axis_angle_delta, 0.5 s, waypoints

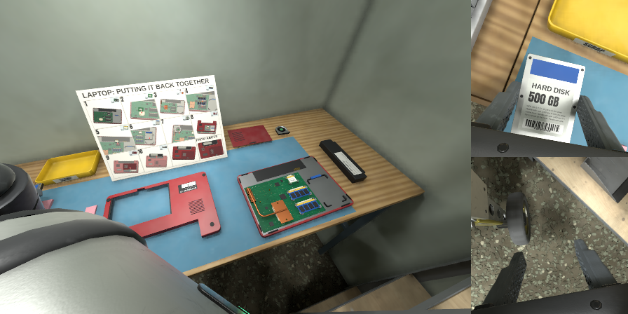R -36 -281 498, 15 -5 -99, 15 -99 8, 60. L 36 685 923, 23 30 -93, 81 -59 1, 69. Base. Head 28 47. Camera 110 37 1348, 60 32 -73, 47 -88 0

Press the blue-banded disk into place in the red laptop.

right position: 0.0 0.0 0.0
left position: 2.9 -3.3 0.2; rotation: -0.06 0.12 0.99 2.9; gripper: 5.8
base: 0.0 0.0 0.0
